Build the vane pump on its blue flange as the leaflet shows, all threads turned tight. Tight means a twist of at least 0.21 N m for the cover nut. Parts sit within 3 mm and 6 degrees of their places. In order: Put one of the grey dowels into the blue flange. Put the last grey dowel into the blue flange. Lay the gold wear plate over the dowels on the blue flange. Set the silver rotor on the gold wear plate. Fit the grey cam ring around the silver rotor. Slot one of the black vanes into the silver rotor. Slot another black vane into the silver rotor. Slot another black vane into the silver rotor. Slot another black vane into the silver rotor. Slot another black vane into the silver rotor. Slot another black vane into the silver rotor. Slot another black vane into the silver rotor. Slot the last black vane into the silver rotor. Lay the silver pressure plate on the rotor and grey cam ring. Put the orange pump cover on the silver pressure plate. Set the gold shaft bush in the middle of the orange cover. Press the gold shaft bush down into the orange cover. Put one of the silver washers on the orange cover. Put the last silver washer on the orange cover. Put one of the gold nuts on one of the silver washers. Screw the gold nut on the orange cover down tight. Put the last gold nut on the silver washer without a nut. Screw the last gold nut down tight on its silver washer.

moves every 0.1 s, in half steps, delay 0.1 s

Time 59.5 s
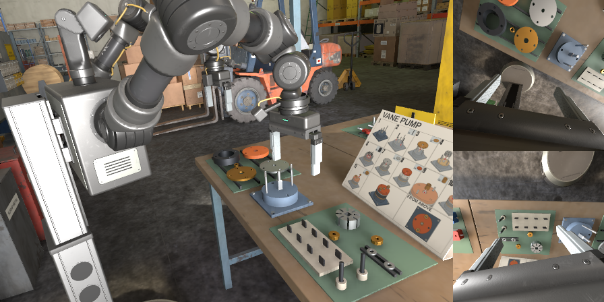C522 R532581415500600500441500581110e490494371 L486567518500600500558500419110e423481541

hold
R500494500 L500494500
R500482500e500482500 L500482500e500482500
R500466500e500466500 L498466500e500464500
R498450502e500452500 L498452500e500454500
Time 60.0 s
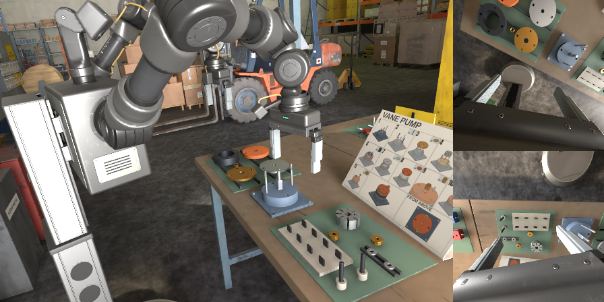C522 R532578415500600500441500581110e490493371 L486564518500600500558500419110e423480541

R498444502e496450501 L498444502e496452497
R500446502e498452502 L500448502e496454497
R500454500e500456500 L500454502e498456500
R500458500e500456500 L500458500e502456500
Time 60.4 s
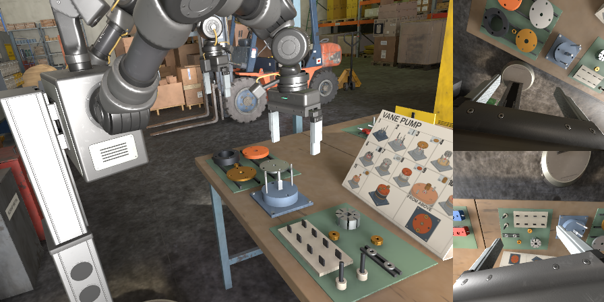C522 R532567415500600500441500581110e490483372 L485554518500600500558500419110e422470541

R500458498e500456500 L500458500e502456500
R500460500e502458498 L500460500e502458500
R498468500e505464497 L500470500e506462503
L498486500
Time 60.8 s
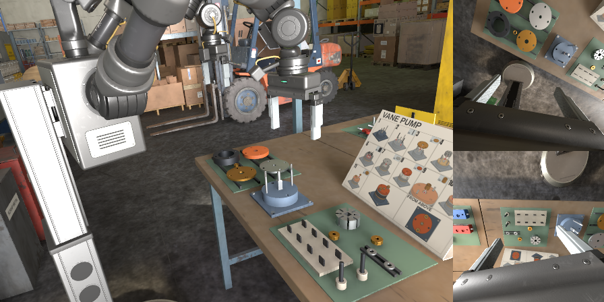C522 R532559415500600500441500581110e490474372 L486545518500600500558500419110e422461541

hold
L500500500
hold
hold
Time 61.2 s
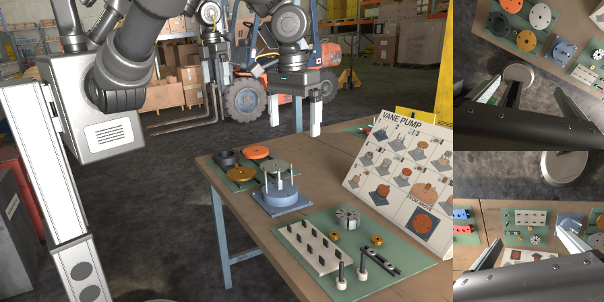C522 R532558415500600500441500581110e490472371 L486544518500600500558500419110e423459541

hold
R500498502 Le505504507
Le511512516
Le516520523
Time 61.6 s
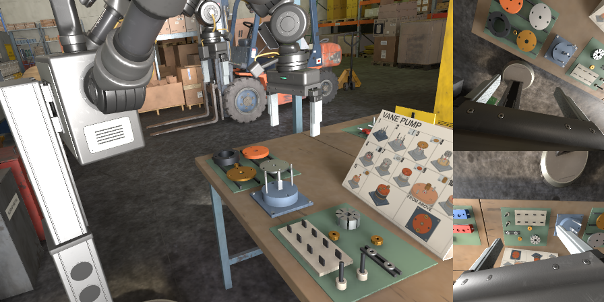C522 R532558415500600500441500581110e490472371 L485544518500600500558500419110e423459542

Le520524524
Le520526522
hold
hold
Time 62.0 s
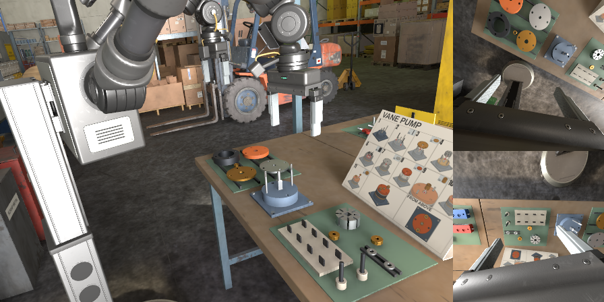C522 R532558415500600500441500581110e490472371 L486544518500600500558500419110e427463547

hold
hold
hold
L500500502
B505500497
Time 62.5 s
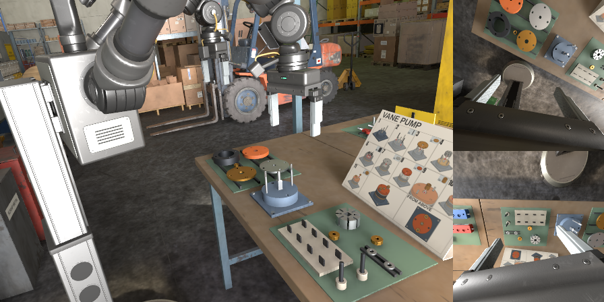C522 R532558415500600500441500581110e490472371 L486544518500600500558500419110e427464547

B517500491
B533500483
B547499476
R511506506 L515506507 B556499471
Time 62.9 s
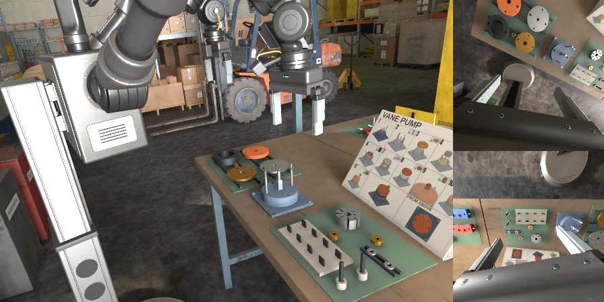C522 R535557415501600500443500582110e493472373 L490544518500600500557500418110e434464550

B561498470
B559498471
B552499474
R492496495 B541499481
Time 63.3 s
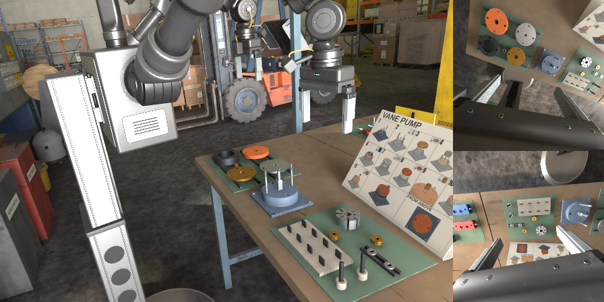C522 R554559416500600500451500587110e507472378 L520545524499600500548500413110e467464560

B527500487
R494496500
L490496500
hold
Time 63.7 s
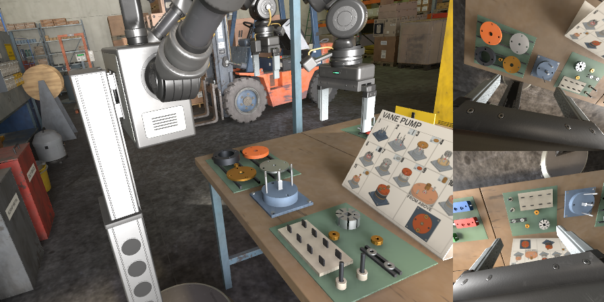C522 R560559416499600500453500589110e511472379 L529545525499600500546500411110e475464562

hold
R502500502
hold
hold
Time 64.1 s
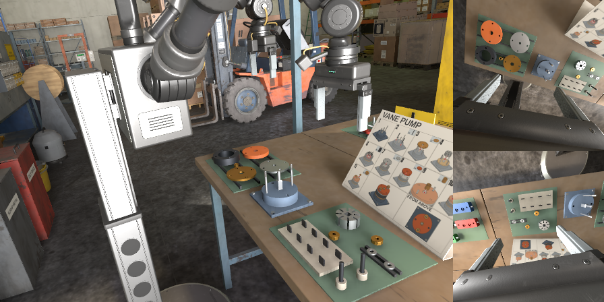C522 R558558416500600500453500588110e511472379 L527544524500600500546500411110e474464562

hold
hold
hold
hold
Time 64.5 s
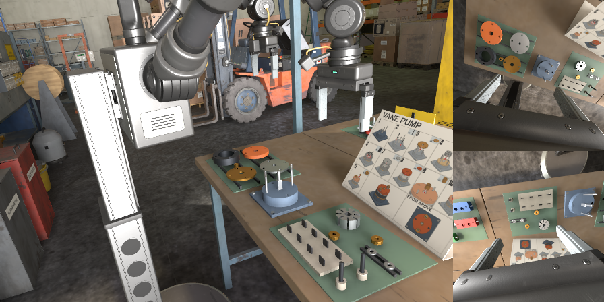C522 R559558416500600500453500588110e511472379 L528544525500600500546500411110e474464562

hold
R502502498
R498502492
R495502484502500498500
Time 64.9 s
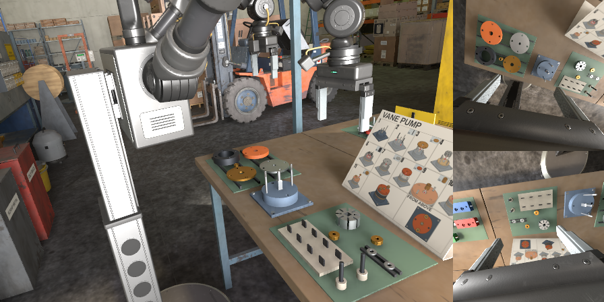C522 R559558416500600500453500588110e511472379 L528544525500600500546500411110e474464562

R495502480
R495506474504500498500
R495508470504500498500e479512475
R491512468504500498500e475516471
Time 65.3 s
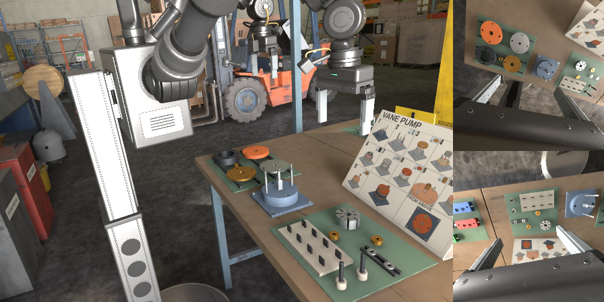C522 R558559411501600502453498588110e507475374 L527544525500600500546500411110e474464562

R489514466504500498500e473522469
R487520463506500498500e473530465
R485526463508498498500e473536463
R485530465508496498500e474540461
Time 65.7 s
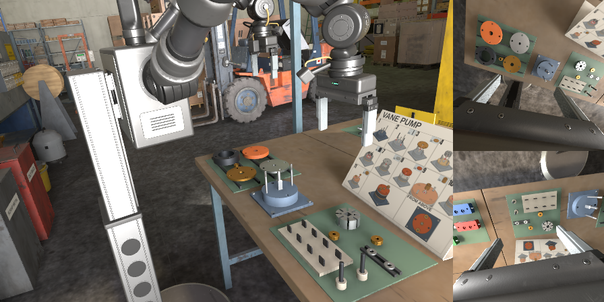C522 R556562405502600506453496588110e503479369 L527544525500600500546500411110e474464562

R483538469510494500500e476548461
R483542475510492500500e479552465
R483548481510490500500e481558465
R482550489510486500500e485562467
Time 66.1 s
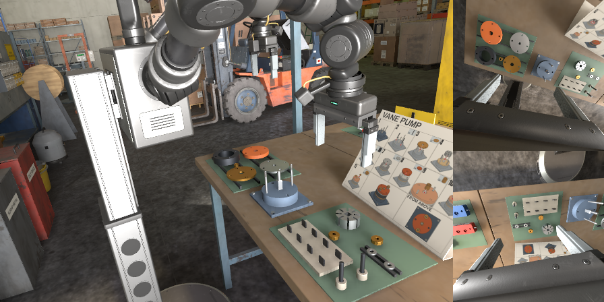C522 R553570398502599513450490586110e498488361 L527544525500600500546500411110e474464562

R482554497510484500500e491564472
R484558505512480500500e497568476
R487560516512478500500e503568480
R491558524510476500500e513570486
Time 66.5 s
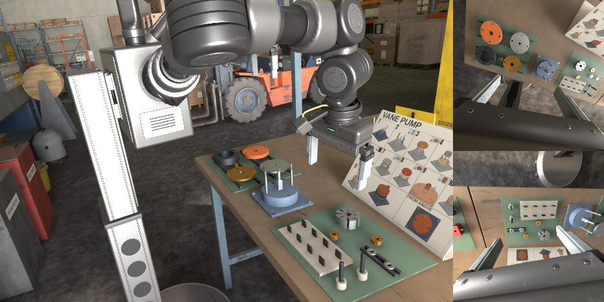C522 R549582398500597522439482577110e496505354 L527544525500600500546500411110e474464562

R493556530508472498500e518570493
R494554538508468498500e524568497
R498550544508466496500e530556505
R500544546506466496500e534552507
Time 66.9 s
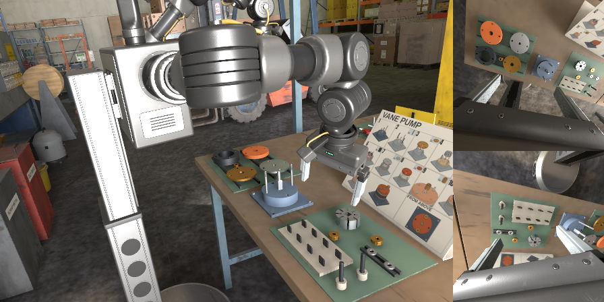C522 R548592403496596527426479564110e499515353 L528544525500600500546500411110e474464562

R502538546504464496500e540546512
R506532546504462494500e543538518
R510528544502460494500e547528522
R512520541498460492500e547518524
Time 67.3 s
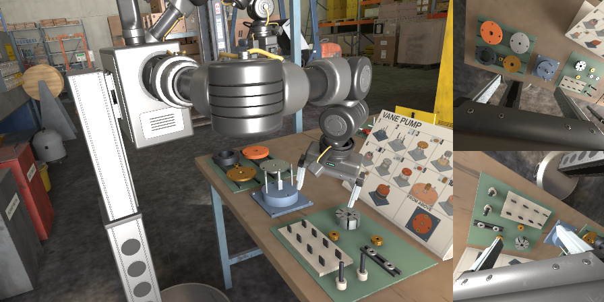C522 R549601412491595530412479542110e507525356 L527544525500600500546500411110e474464562

R513516537496460492500
R515510533496462490500
R517504527494462490500e539504526
R519500521492464490500e539488528 Le502498502
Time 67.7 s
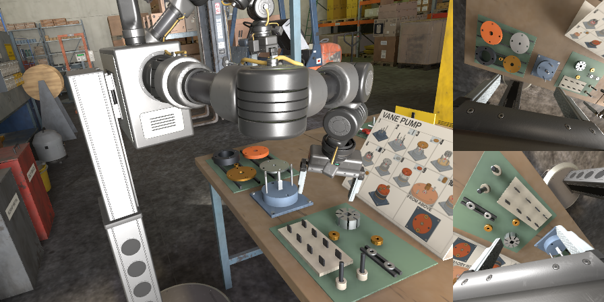C522 R551604420489596525403485516110e516528361 L528544525500600500546500411110e474464562

R519496515490466490500e535482527
R524490509488466488500e535474525 Le500504500
R524486503488468490500e529472525
R520486499488472492500e523472519
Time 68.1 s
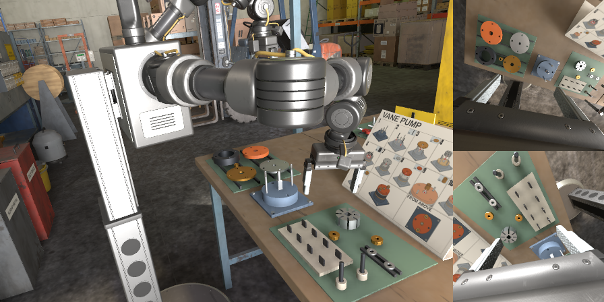C522 R556604423491598517401492493110e523525366 L528544525500600500546500411110e474464562

R520486497488476492500e521474519
R520484493488478492500e517474517
R518486491490482492500e513478517
R514486491490484494500e510480510
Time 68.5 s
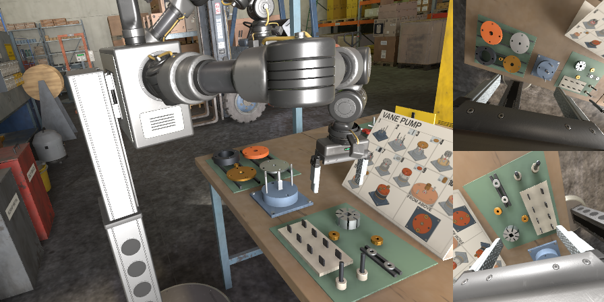C522 R560601422495600507404497474110e528519371 L527544525500600500546500411110e474464562

R512486492492486494500e508482510
R510488492492488494500e504482506
R508490494494492496500e504484506
R506492496496494498500e504488506
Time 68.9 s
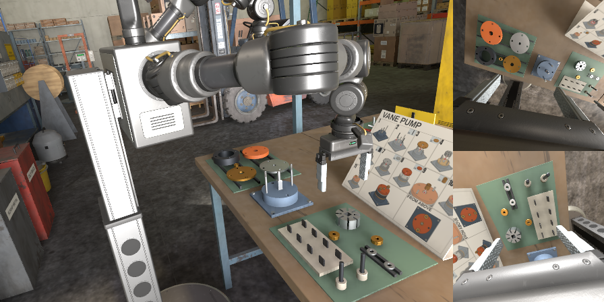C522 R563598420499600501406500465110e529515372 L528544525500600500546500411110e474464562

hold
hold
R500500498
hold
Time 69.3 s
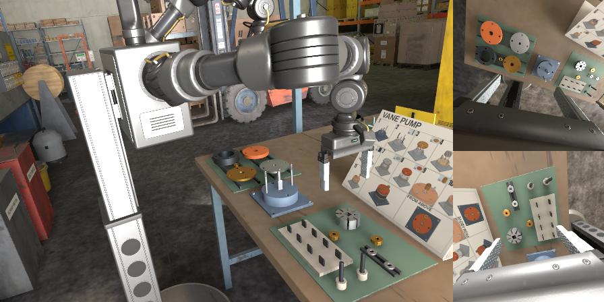C522 R564597420500600500407500463110e529515373 L528544525500600500546500411110e474464562

hold
hold
R498510490500500500460 L500500502500486500500
R499524476500500500460 L498502502500470498500
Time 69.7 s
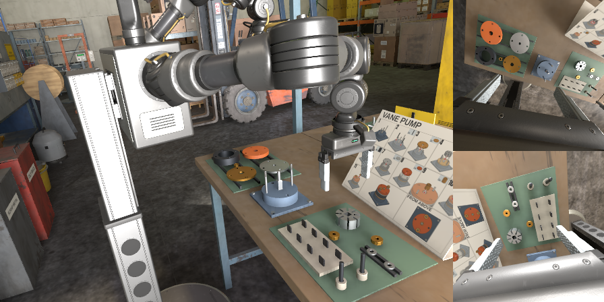C522 R564597420500600500407500463110e529515373 L527544525500600500546500411110e474464562

R502546454498500500460 L496508504502446498500
R502562438498500500460 L494514504502426498500
R501574426500500500460 L492520508504412496500e511516514
R501578422500500498460e463550467 L488524512504408496500e508510512
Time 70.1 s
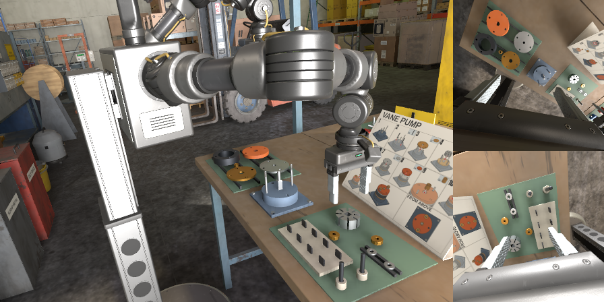C522 R564608410499600500407499463070e524522367 L527546525501600501578500438110e477467565

R501576424500500498460e469544475 L483530513504406498500e510514512
R501572432500500500473e477530483 L481534515504406500500e510512510
R502556454 L481538517504406500500e514518511
R501540476498500498500 L479540517506404500500e510514510
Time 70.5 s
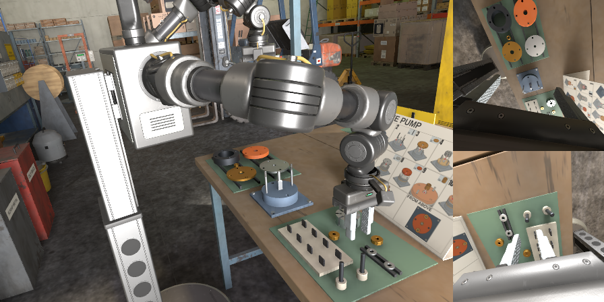C522 R564621396499600500407500463027e520528364 L524552528500600505600500491110e478469567

R502520492 L477546517506404502500e513522515
L475546517504404502500e517528521
L475548517504406502500e515530527
L475550517504406502500e515534531
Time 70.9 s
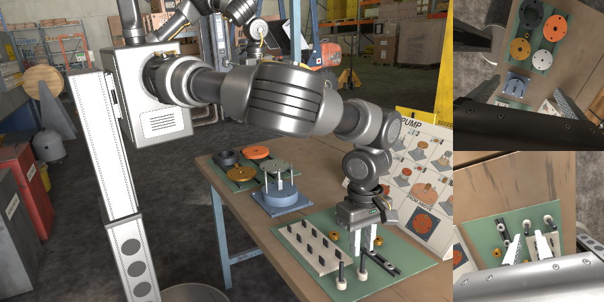C522 R564627393500600499407500463028e520529364 L520561531495600507584501555110e481473570

L473552519504404504500e518546541
L473554517502404506500e516544545
L475556517500406506500e510540548
L473558517500406506500e510548554
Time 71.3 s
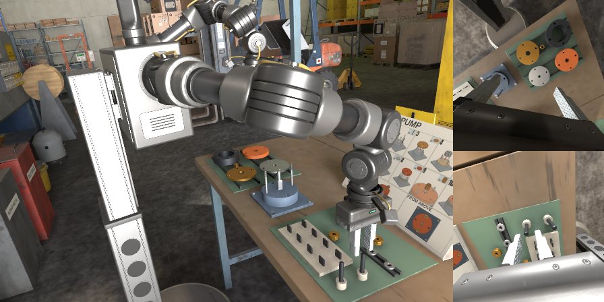C522 R564627393500600499407500463028e520529363 L515571534488599504532500595110e484482577

L473558517500404504500e507562564
L473560517500404504500e505570568
L473562515498406504500e499574572
L475564515496406504500e493574572
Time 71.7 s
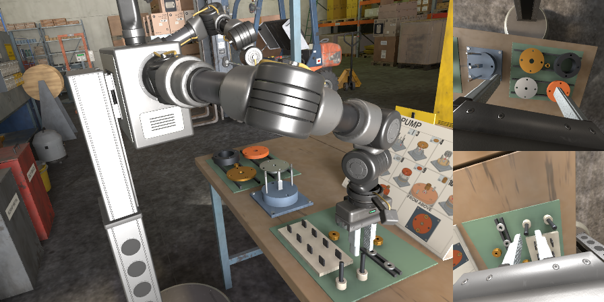C522 R564627393500600499407500463028e520529363 L509583538485599495466500594110e486493590

L475566517496404504500
L475568519496404504500
L475570517494404504500
L477574517494404502500
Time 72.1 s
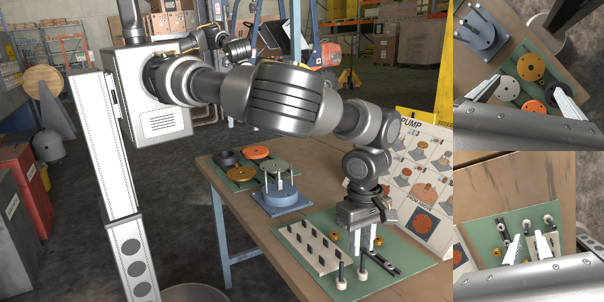C522 R564627393500600499407500463028e520529363 L504597541490598483415500553110e483509604

L477576519494406502500
L477580519494408500500
L477586521496424500500
L475594521498442500500
